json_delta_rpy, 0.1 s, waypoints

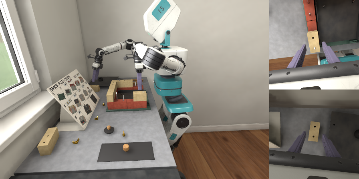R 665 -181 120, 31 -5 -95, -15 -99 0, 59. L 273 184 171, 0 1 -100, 0 -100 -1, 59. Base. Camera 321 1106 521, -1 -93 -37, -100 3 -3

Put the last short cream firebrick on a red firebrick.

{"right": {"position": {"x": 14.1, "y": -3.6, "z": -7.1}, "rotation": {"roll": -0.3, "pitch": -1.4, "yaw": 0.0}}, "left": {"position": {"x": 0.0, "y": 0.0, "z": -0.7}, "rotation": {"roll": -0.4, "pitch": -0.2, "yaw": 0.0}}, "base": {"forward": 0.5, "left": 0.0, "turn_left": 0.0}}
